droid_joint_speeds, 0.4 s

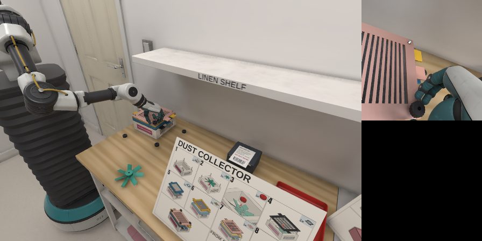R joints -13 53 96 34 -47 29, 403 -521 117, -1 0 -100, 96 -28 0, 31, tips 15 24 124, 23 70 125, 7 70 126, -10 40 65, -22 39 59. Torso joints 452. Base. Camera -14 -1216 647, 55 63 -55, 75 -66 -1

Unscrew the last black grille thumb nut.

[0.54, -0.73, -0.16, -1.30, -1.21, 1.49, 0.68, 0.000, 0.000, 0.000, 0.000, 0.000, 0.000, 0.000, 0.000, 0.000, 0.000, 0.000, 0.000, 0.000, 0.000, 0.000, 0.000, 0.000, 0.000, 0.000]
